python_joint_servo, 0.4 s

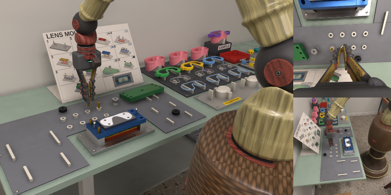R joints 18 34 27 78 0 41 13, 650 -202 79, 1 0 -100, 52 86 0, 8. Torso joints 239. Base. Camera 108 604 573, 32 -83 -46, -93 -38 4
arm.servo_j([0.317, 0.585, 0.477, 1.360, 0.004, 0.707, 0.222])
arm.gripper.move(0.008)
torso.move(0.239)
base.move(0.000, 0.000, 0.000)

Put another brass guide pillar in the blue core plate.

arm.servo_j([0.339, 0.423, 0.519, 1.520, 0.004, 0.672, 0.200])
arm.gripper.move(0.000)
